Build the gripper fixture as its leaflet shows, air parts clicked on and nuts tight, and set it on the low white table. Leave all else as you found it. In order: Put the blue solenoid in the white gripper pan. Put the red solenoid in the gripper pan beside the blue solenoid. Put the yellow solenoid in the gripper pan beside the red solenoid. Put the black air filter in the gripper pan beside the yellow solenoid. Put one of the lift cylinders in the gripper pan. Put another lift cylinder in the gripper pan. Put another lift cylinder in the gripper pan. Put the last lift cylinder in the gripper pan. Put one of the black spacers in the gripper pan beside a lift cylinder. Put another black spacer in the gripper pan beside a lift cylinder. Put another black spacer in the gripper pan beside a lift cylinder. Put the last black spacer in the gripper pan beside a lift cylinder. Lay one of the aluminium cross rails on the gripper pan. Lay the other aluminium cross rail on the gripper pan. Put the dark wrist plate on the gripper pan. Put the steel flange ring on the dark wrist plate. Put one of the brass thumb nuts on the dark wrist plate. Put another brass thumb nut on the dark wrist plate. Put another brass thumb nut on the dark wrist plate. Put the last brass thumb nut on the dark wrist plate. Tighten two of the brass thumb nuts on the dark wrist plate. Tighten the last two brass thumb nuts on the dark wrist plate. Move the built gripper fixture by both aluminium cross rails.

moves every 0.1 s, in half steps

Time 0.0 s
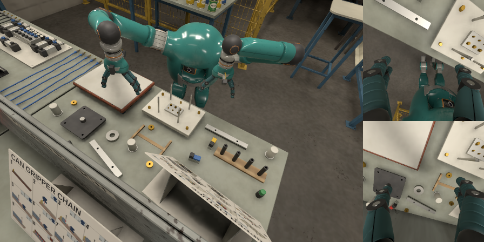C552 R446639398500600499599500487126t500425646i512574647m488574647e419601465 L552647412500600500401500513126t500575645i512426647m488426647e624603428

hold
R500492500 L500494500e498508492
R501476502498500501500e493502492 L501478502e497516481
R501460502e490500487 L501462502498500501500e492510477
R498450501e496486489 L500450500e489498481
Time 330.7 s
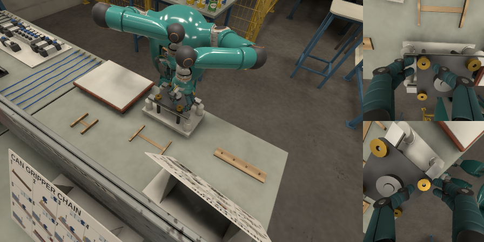C552 R500650427500600500478500597035t500474646i512526647m488526646e428589447 L509649389500600500415500553035t500526645i512474647m488474646e579601413

R500518500t500507498i500495499m500494499 L497520499t500494499i500505499m500504499
R500512500t500498501i500500501m500500501 Lt500502501i500500501m500500501
R500504500
Ri500502500
hold
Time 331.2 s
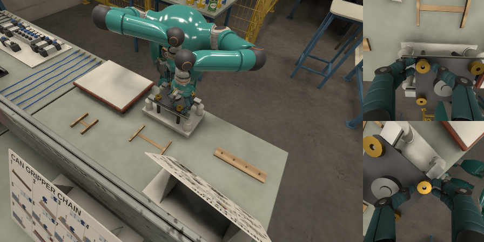C552 R500652427500600500478500597033t500475646i512524646m488525647e428591447 L508652389500600500415500553033t500525645i512475647m488475647e579602413

hold
Rt500505500i500493500m500494500 Lt500495500i500506500m500509500
Ri500490500 Lm500511500
Rt500506500m500494500 Lt500495500i500506500m500506500
Rt500505500i500501500m500494500 Lt500495500i500507499m500501499
Rt500501499i500498499m500498499 L500502500t500495498i500505498m500506498
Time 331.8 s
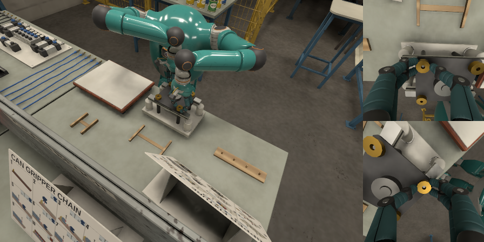C552 R500652427500600500478500597023t500479646i512520647m488518647e428591447 L508651389500600500415500553022t500521646i512482647m488481647e579602413

Rt500511496i500490497m500492497 Lt500486494i500511496m500514495
Rt500519492i500482494m500486494 Lt500482492i500514495m500518494
Rt500519492m500485494 Li500513495m500516494
R499500498500506500500i500483494 L500500500500506500500t500482493i500513495m500516494
R499502498498516501500 L503500501500516500500
R499502498498530501500t500519492i500482494m500485495 L503500501500528500500
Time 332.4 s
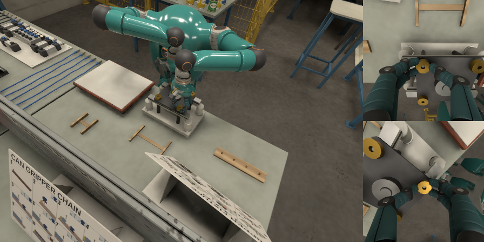C552 R500652427500600500483500599020t500481645i512519647m488517646e428591447 L508652389500600500418500558019t500519645i512484646m488483646e579603413

R499500498497542499500t500521491i500481493m500483494 L503500501500540500500t500481492
R499500498497548499500t500524489i500479492m500481493e500482509 L502500499500548500500t500479490i500515494m500517493e501500502
R500502500500550500500t500524488m500479491 L502500499500550500500t500477489i500517493m500518493
R502502499500550500500i500482493 L501500497500550500500t500476489i500519493
R503500498499546498500t500523489i500485493 L498500497500548500500t500475488i500520492m500518492
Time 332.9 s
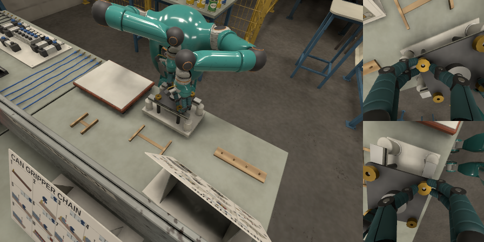C552 R499653427499600500525500597018t500482645i512514646m488519647e428587448 L509652390500600500449500586017t500519645i512482646m488487646e580603413

R505500497499534498500t500522490i500487494 L495500496500536500500m500514494
R505500497499518498500t500521490m500478491
Ri500488495 L494500497499506503500t500477489m500511495
hold
hold
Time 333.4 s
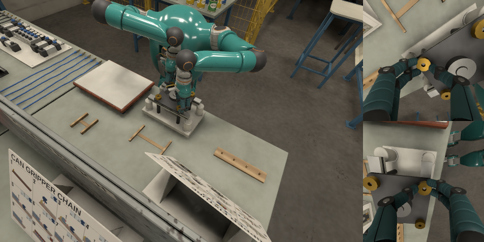C552 R499653427499600500539501592018t500482645i512514646m488519647e428586449 L510652390501600500463500593016t500519644i512482646m488488645e580604413

R505500497500512500500 L494500497500540500500
R503500498500524500500 L495500498501574502500
R503500498499534498500 L495500498501572502500
R503500498499538498500 L492498498501554502500i500525490m500509496
R505500497499526498500 L488498500499530503500i500526489m500505498
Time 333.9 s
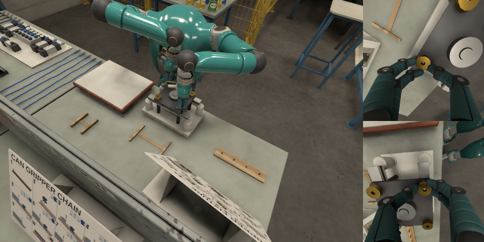C552 R499653427499600500557500582017t500482645i512513645m488520647e428585450 L511652389501600500508500600013t500517644i512479647m488494643e580606412

Lt500479490m500501500e496494500
L489500501501504502500
Rt500522490i500492496m500476490
Rt500516493i500494497m500482493 Lt500484493i500520492m500501500
R506498494t500506498i500498499m500494498 L489498501t500495498i500507498m500501500
R504496495t500499500i500501500m500501500 L491496500501500502500t500501500i500499500m500499500
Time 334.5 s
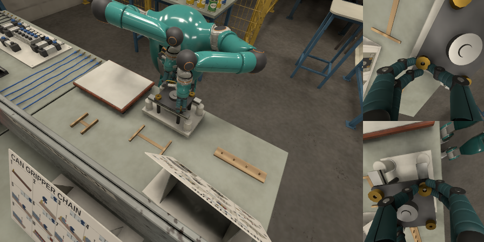C552 R499653427499600500561500579018t500482645i512512645m488521647e428584450 L511652389501600500512500599015t500518644i512478647m488493644e580605412

R505494497499490498500t500498500i500502500m500502500 L491494500501490502500t500502500i500498500m500498500
R507492496499474498500t500497500i500503500m500502500 L491494500499476503500t500503500i500497500m500496500
R507496496499446498500t500496500i500504500m500503500 L491496500499448503500t500503500i500496500m500495500
R505500497500420500500t500494500i500509500m500503500 L494502501500420500500t500506500i500498499m500486501
R503504498501410502500i500510500m500501499 L496506500500408500500t500507500m500484502
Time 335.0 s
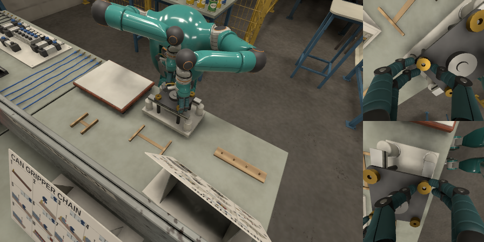C552 R500652427500600499519501598030t500476645i512520646m488525647e428587449 L509651389501600500467500594027t500524645i512474647m488484644e580604412

R502506499502414499500t500498501i500509501e498518492 L497506499500414500500t500504501i500501500m500483503e499488503
R501502502502446499500i500504501 L500502500500446500500t500500501i500501500m500492502
R501500502500482500500i500500501 Lm500499501
R500500500
R500500500500500500500
Rt500505500i500496500m500497501 Lt500496500i500504500m500504500
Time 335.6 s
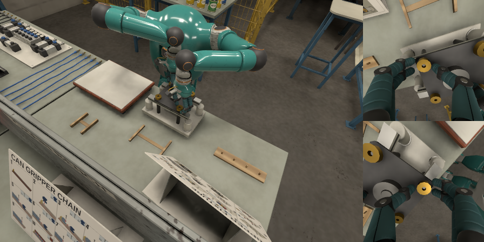C552 R500653427500600499486501599033t500475646i512525647m488524646e427589447 L509652389500600500438500579033t500525645i512475647m488475647e580603413

R500500500t500506500i500489500m500490501 Lt500495500i500511500m500511500
Rt500506500i500494500 Lt500495500i500507500
Rt500501500i500494500m500494500 Lt500501500i500505500m500505500
Rt500506498i500497498m500497498 Lt500495499i500504499m500503499
Rt500516494i500490496m500490496 Lt500483494i500512496m500509496
Rt500524490i500484494m500484493 Lt500473488i500519492m500517492
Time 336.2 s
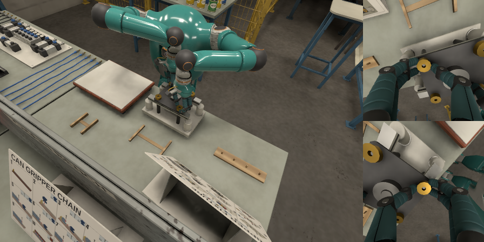C552 R500653427500600499486501599022t500479646i512518647m488518647e427590447 L509652389500600500438500579022t500522646i512482647m488484646e580603413

Rt500524488i500483493m500482492 Lt500471486i500521491m500519492
R500500500500502500500t500524489i500482493m500481492 Li500522490
R500500500500510500500i500483493m500482493 L501498497498510501500t500473487
R500500500500522500500t500524489i500482493 L501498497498522501500m500516493
R500498500500530500500m500481492 L501498497500536500500i500522491m500515494
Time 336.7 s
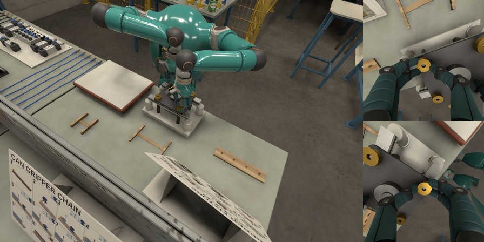C552 R500653427500600500495500600019t500481645i512517646m488518647e428589448 L509652389500600500445500583017t500520645i512483646m488488645e580603413

R500498500500536500500 L499498498500548500500
R501500502499540498500i500484494m500480492 L496498497500552500500t500475488m500512495
R503498501497538499500 L496498497501554502500t500476489i500523490m500510496
R503498498500524500500t500522490i500488495 L495498498501550502500t500477489m500508496
R503498498500510500500 L495498498499544503500t500477490m500507497
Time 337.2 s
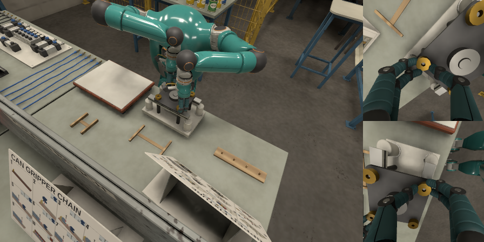C552 R499653427499600500524500597018t500482645i512513646m488519647e428587449 L510652389501600500486500599016t500519645i512480647m488491644e580605413

L495498498498530501500t500478490
Rt500521490i500490496 Lm500504498
L488498500501504502500t500480491i500526489m500501500
Lt500481491i500525489m500498501
Lt500481492i500525490
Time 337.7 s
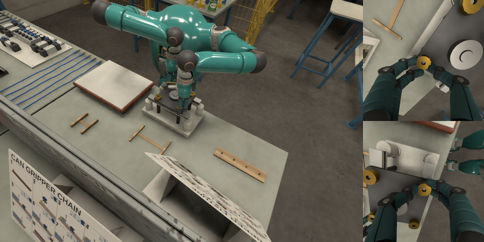C552 R499653427499600500525500597018t500482645i512513646m488520647e428587449 L511652389501600500498500600013t500517644i512480647m488494643e581605412

R503498498499504498500 L489498501499508503500t500482492i500524490m500498501
R503498498499520498500 L491498500499534503500
R503498498499538498500 L491500500501564502500i500523490m500498501
R502498499497544499500 L490500503501578502500t500485493i500523491m500505497e495500498
R502498499497542499500 L493500504501578502500i500524490
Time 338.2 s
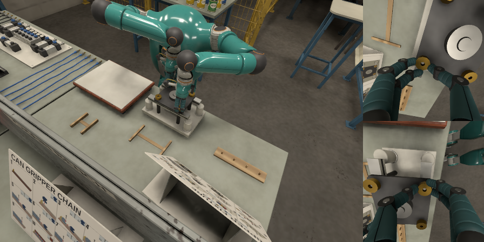C552 R499653427500600500545501589018t500482645i512513646m488520647e428586449 L511652389500600499535500594013t500517644i512479647m488493644e581606412

R502498499500528500500m500477491 L495498503501566502500t500485494
L493498504502550499500
R505498497i500493497m500476490 L494500506502530499500t500483493i500528488m500501500
Lm500499501
hold
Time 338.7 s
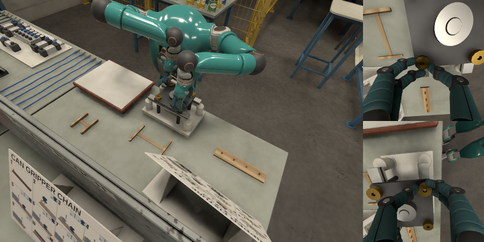C552 R499653427499600501556500583017t500483644i512511645m488521647e428585450 L511652388501600499565500576011t500516644i512478647m488498641e580607412

L495500507501504502500t500484493i500524491m500497502
hold
Rt500515494i500495498m500481493 Lt500489495i500518494
R505496497t500505498i500498499m500493498 L495498507t500496499i500507498m500499500
R503494498t500499500i500501500m500501500 L494496506501502502500t500501500i500499500
R503492498497490499500t500498500i500502500m500502500 L494494506501492502500t500503500i500499500m500498500
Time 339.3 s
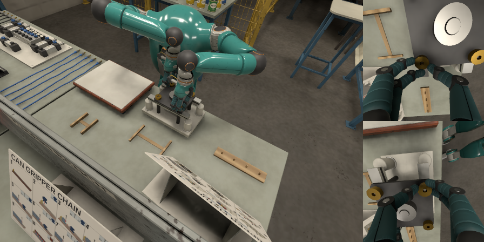C552 R499653427499600501556500583019t500481645i512512645m488522647e428585450 L511652388500600499565500576013t500517645i512476648m488497641e581607412

R505492497499474498500t500497500i500504500m500503500 L496494505500476500500t500503500i500498500m500497500
R503496498499446498500t500496500i500504500m500503500 L496496505500450500500t500504500i500497500m500495501
R502502499500420500500t500495500i500509500 L497498502500424500500t500506500i500496499m500483503
R502506499503410501500i500510500m500500499 L497500502501412502500t500505501i500499499m500479505
R502506499503414501500 L497504502501410502500i500502499m500480504e502488503
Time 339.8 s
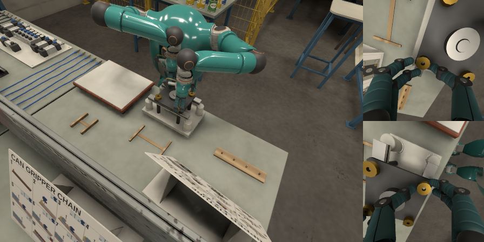C552 R499652427500600500503500600031t500475645i512521646m488525647e427589448 L510651389500600500517500598028t500523645i512472647m488484644e580605412

R500502500500446500500i500503501 L498504501500412500500t500502501m500491503
R500500500 L500502500500418500500m500498501
L500504500500448500500
L499502498500482500500i500501500
hold
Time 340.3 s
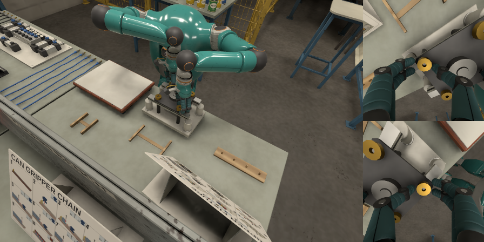C552 R499653427500600499480501598033t500475645i512524647m488524646e427591447 L510652389500600500461500592033t500525646i512475647m488475647e580604413

hold
Rt500503501i500495500m500496501 Lt500496500i500504500m500504500
Rt500510501m500490501 Lt500495500i500510500m500511500
Ri500495500m500490500 Lt500495500i500505500m500507500
Rt500501500i500495500m500494500 Lt500500499i500505500m500506500
Rt500499499i500495500m500499499 Lt500494498i500504499m500503499
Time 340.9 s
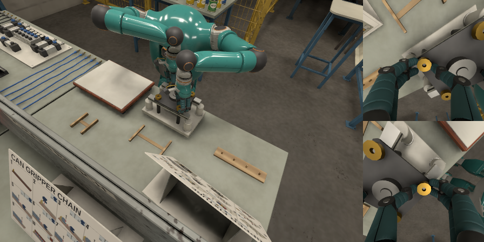C552 R499652427500600499480501598023t500479647i512519647m488519648e427591447 L510652389500600500462500592023t500523646i512481647m488483647e580604413

Rt500508497i500497499m500494498 Lt500483494i500512496m500511496
Rt500518494i500492497m500488496 Lt500474489i500519492m500518492
R500500500t500526490i500487494m500482493 Lt500472486i500522490m500518491
Rt500527488i500485494m500479492 Lt500472487m500516493
R499500503500510500500t500525489 L502498499500510500500t500473488m500515494
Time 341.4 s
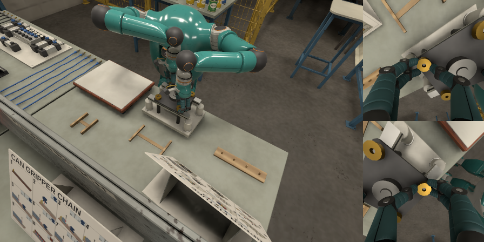C552 R499653427500600499480501598019t500481646i512515646m488519647e427591447 L510652389500600500462500592017t500520645i512483646m488488645e580604413

R499500503500524500500t500524489i500488495m500480492 L501498497500526500500t500474488m500514494
R499500503500540500500t500523490i500489496 L501498497500550500500
R501498502500550500500t500522491i500491497m500481493 L502498499498570501500
R503498501500550500500t500520491i500493497e506484506 L500498500498566501500t500475488m500511495
R504498500499544498500t500519492i500495498 L497498499500552500500i500525490m500509496
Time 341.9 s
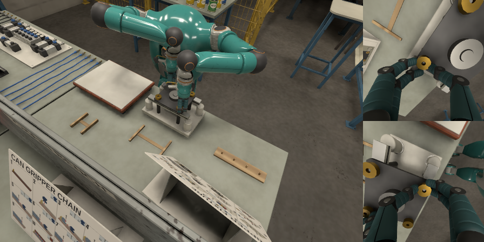C552 R499653427499600500515500599017t500482645i512512645m488520647e427588448 L511652389500600500505500600011t500517644i512480647m488496642e581605413

R504498500499528498500t500518493 L491498500501530502500t500479490i500526489m500499501
Rt500517493i500496498m500480493 Lt500481491i500524490m500494503
Rm500481493 Lt500482492i500524491m500492504
Ri500497499 Lt500483492m500491504
R506498499499504498500t500516494 L492498502500510500500t500484493i500526490m500490505
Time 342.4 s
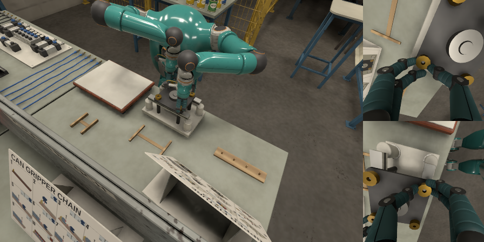C552 R499653427499600500526500597017t500482645i512512645m488520648e427587448 L511652389500600500517500599010t500516644i512479647m488499641e581606412

R504498500499514498500 L492498502500542500500e496494500
R504500500499524498500 L494500501501572502500m500495502
R504500500497534499500 L498498501501570502500t500485494i500525490m500502499
R503498498497538499500 L498498501501554502500
R503498498499526498500i500499500 L497500504502530499500
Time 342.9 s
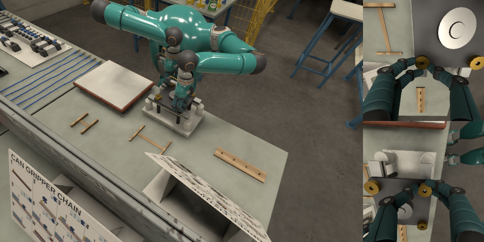C552 R498653427499600500546501589017t500482646i512511645m488522648e427586449 L511652388500600499560501580013t500516644i512478647m488494644e581606412

Rt500515494 L497500506502512499500i500524491m500498501
L495500507t500487494i500521492
Rt500514494i500500499m500481493
Rt500510496m500485495 L495498507t500491497i500516495m500504498
Rt500504499i500501500m500495499 Lt500497499i500506499m500502499
R505494497t500499500m500501500 L496496505501502502500t500501500i500499500m500499500
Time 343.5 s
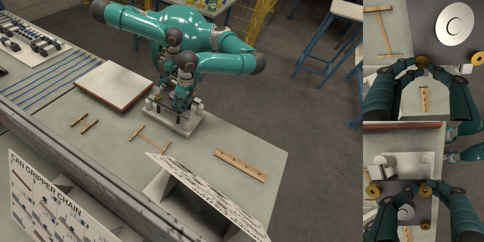C552 R498653427500600500550500587019t500482646i512512645m488523648e427586449 L511652388500600500563500578013t500516644i512477648m488494643e581606412

Rt500498500i500502501m500502500 L496494505501492502500t500502500i500498500m500496501
R504492500t500497500i500503500m500503500 L496494505500476500500t500503500i500498500m500495501
R504492500t500496500i500504500m500504500 L496494505500448500500t500504500i500497500m500494501
R502494499t500494499i500510500m500503499 L497498502500420500500t500507500i500497499m500484502
Ri500511501m500499499 L498502501500408500500t500506501i500500499m500481503
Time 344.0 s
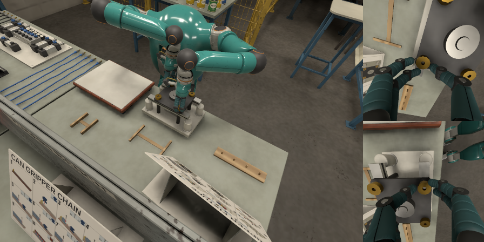C552 R499651427500600500550500587030t500476646i512519646m488527648e427585450 L510651389500600500521500598027t500522645i512473648m488484645e580605412

Ri500508501 L498504501500406500500i500502499m500487502e502488503
Rt500499500i500503501 L500504500500406500500m500495501
L500504500500414500500
Rm500499499 L500504500500446500500
L500500500500480500500
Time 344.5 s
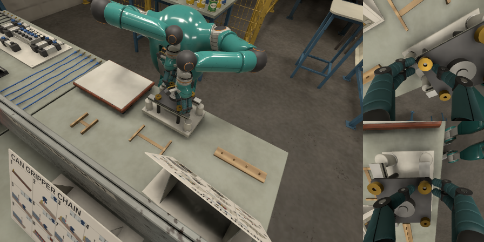C552 R499651427500600500550500587034t500474645i512525647m488525647e427585450 L510652389501600500455500589033t500525645i512475647m488475646e580604413

hold
hold
Lt500496500i500505500m500504500
Lt500495500i500506500m500510500
Lt500499500
Lt500501500i500506500m500505500
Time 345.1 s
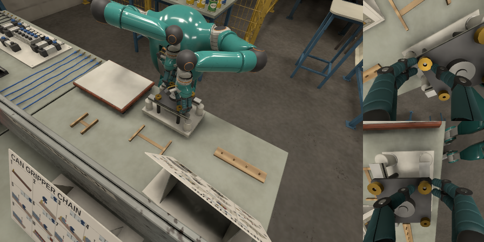C552 R499651427500600500550500587033t500474645i512525647m488525646e427585450 L510652389500600500454500589025t500524646i512480647m488482647e580604413

Li500506500m500503500
Lt500491497i500505498m500504498
Lt500481494i500510496m500510496
Lt500474489i500516492m500516493
L499500498498502501500t500474488i500518491m500515493
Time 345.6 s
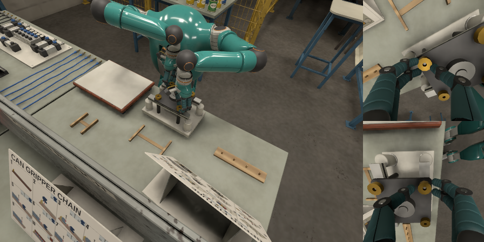C552 R499651427500600500550500587033t500474645i512525647m488525646e427585450 L510652389501600500454500589017t500521645i512483646m488491644e580604413

L501500497498512501500t500473487i500521490
L500500496500522500500t500475488m500509496
L500498496500536500500i500522490m500507497
L500498496500548500500
L500500496500554500500
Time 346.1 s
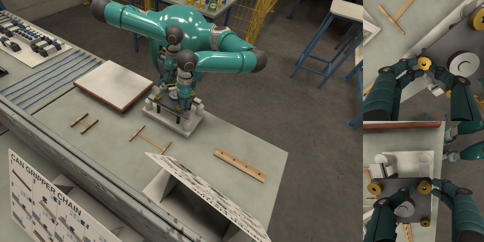C552 R499651427500600500550500587033t500474645i512525647m488525646e427585450 L510652389500600500478500598014t500520644i512482646m488495642e581605413

L498500497500554500500i500524490m500504499e497500499
L496498497499550503500t500475488i500526488
L493498499499544503500t500479491i500525490m500504499
L491500500501528502500t500482492
Lt500484494i500523492m500502499
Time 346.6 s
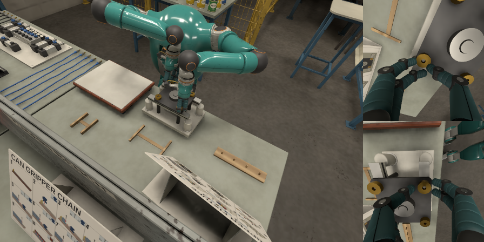C552 R499651427500600500550500587033t500474645i512525647m488525646e427585450 L512652389500600500516500599007t500514643i512480647m488501640e582605413

Lt500486494i500521492m500499500
Lt500488495i500520492m500497501
Lt500490496i500519493m500496502
Lt500491497i500518494
Li500520493m500497502
R496500500 Li500521492
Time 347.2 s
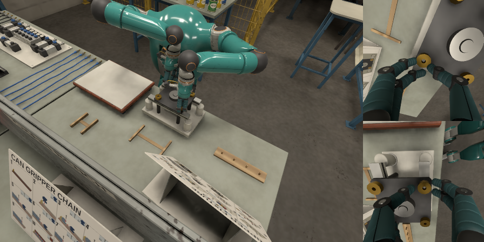C552 R499651427500600500550500587033t500474645i512525647m488525646e427585450 L512652388500600500517500599009t500516644i512480647m488498642e581605413

Lt500491497i500519493
R497500499 Li500516494m500499500
Lt500492497m500499500
Lm500498500
L490500503500526500500t500493497i500518493
L490500503500566500500i500519493
L490500503501580502500t500492497i500518493
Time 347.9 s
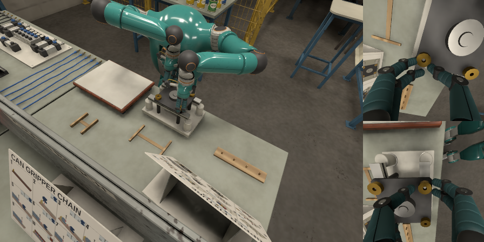C552 R499651427500600500550500587033t500474645i512525647m488525646e427585450 L512652388501600499537500593010t500515644i512480647m488496642e581606412

L489498509501568502500t500489495i500516495m500501500
L492498511500542500500t500490496
L494500510501520502500i500517494
L494500510503508501500t500492497
Lt500493497
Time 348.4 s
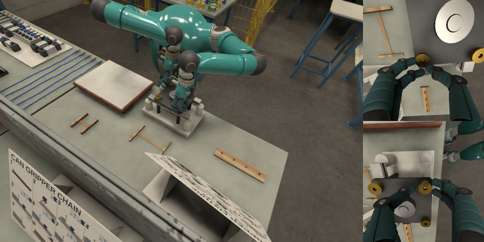C552 R499651427500600500550500587034t500474645i512525647m488525646e427585450 L512652387500600499565501576008t500512643i512478648m488496642e581607412

Lt500494498i500517495m500499501
Lt500495498i500516495
Lm500498501
R500498504 Lt500496498
Li500515495
hold
Li500516494m500499500
Li500517494
L499498503500500500500t500495498
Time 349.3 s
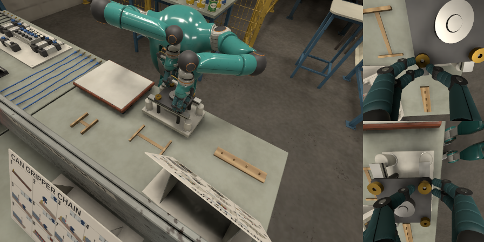C552 R499651427500600500550500587034t500474645i512525647m488525646e427585450 L511652387500600499565500576010t500513643i512478648m488494643e581607412

hold
Lt500494498i500518494m500502500
hold
L500500500500500500500
hold
Lt500493498
Lm500501500
L500500500500500500500
hold
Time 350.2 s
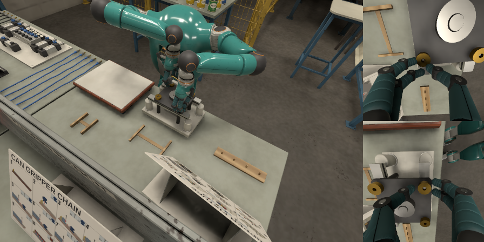C552 R499651427500600500550500587034t500474645i512525647m488525646e427585450 L512651387500600499564501577008t500513644i512480647m488496643e581607412

Lt500492497i500518494
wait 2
Lt500496499i500510498
Lt500499500i500501500
Lt500501500i500499500m500498500
Lt500503500i500498499m500497500
Lt500504500i500497499m500495500
Lt500508500i500494499m500488501
Lt500511501i500493500m500483503
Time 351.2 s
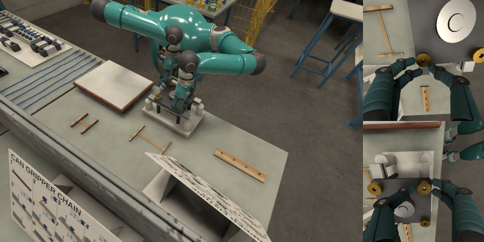C552 R499651427500600500550500587034t500474645i512525647m488525646e427585450 L512652387500600499564501577021t500520644i512475647m488489644e581607412

Lt500508501i500497500m500485503
Li500501499m500489502
hold
L495500507500498500500t500501500
L481498520503488501500i500501500
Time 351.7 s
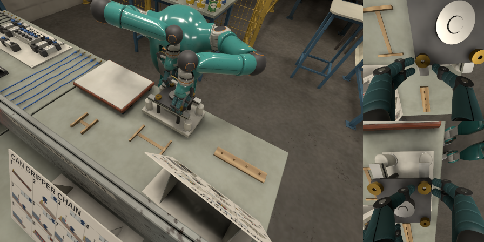C552 R499651427500600500550500587034t500474645i512525647m488525646e427585450 L511652388500600499562500578034t500526645i512474646m488476646e581607412

L477498524503466501500
L487498514500434500500
L496498505500412500500m500499500
L500498500501400502500
L500500500500400500500e502488503
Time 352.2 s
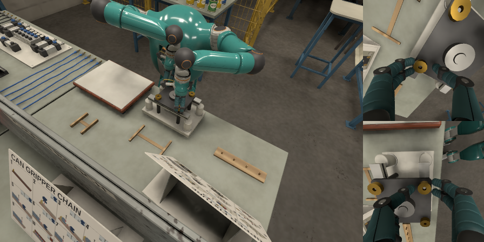C552 R499651427500600500550500587034t500474645i512525647m488525646e427585450 L508651391500600500495500600035t500526645i512474647m488474646e579606412

L500502500500406500500m500501500
L498504501500422500500
L500506500500446500500
L500504500500470500500
hold
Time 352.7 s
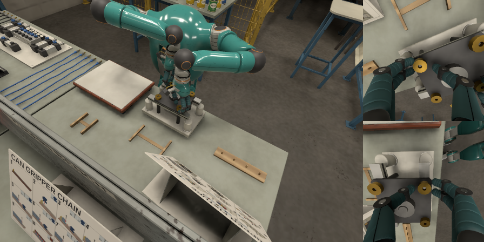C552 R499651427500600500550500587034t500474645i512525647m488525646e427585450 L508652391500600500445500583035t500526645i512474647m488474646e579604412

L500500500500498500500
Li500501500
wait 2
L502500495t500493500i500508500m500507500
L502500492t500489500i500512500m500511500
L501500493t500492500i500508500m500508500
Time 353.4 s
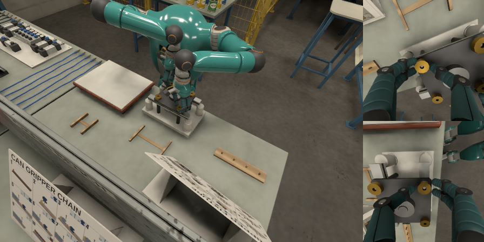C552 R499651427500600500550500587034t500474645i512525647m488525646e427585450 L508652389500600500445500583023t500520645i512480647m488480647e579604412

Lt500496498i500504498m500503498
Lt500486493i500510495m500509495
Lt500476487i500518491m500517492
L500500500t500476488i500518492m500518493
Lt500475488i500520492m500520493
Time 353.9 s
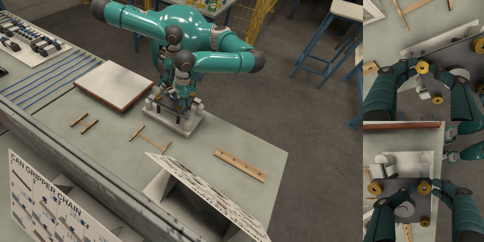C552 R499651427500600500550500587034t500474645i512525647m488525646e427585450 L508652389500600500445500583020t500518644i512482646m488481645e579605412

L500498500498504501500
L500498500498510501500
L500498500500516500500
L500498500500518500500
L499498498500518500500
